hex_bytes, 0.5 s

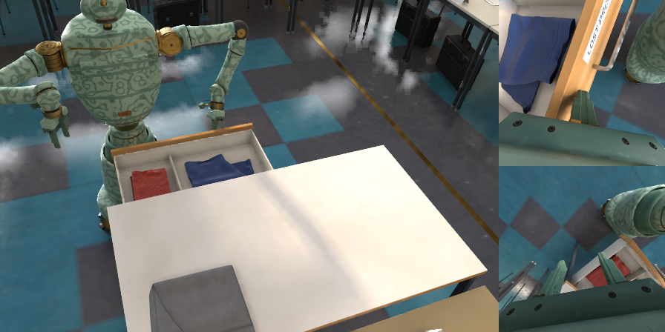R -672 1157 1295, 0 100 -2, 20 2 98, 60. L -119 1413 1654, -11 84 -53, -42 44 79, 0. Base. Camera 2150, 3 70 71, 100 -4 0

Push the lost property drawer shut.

80080080080080080074580261A90D800800800FFF800800800
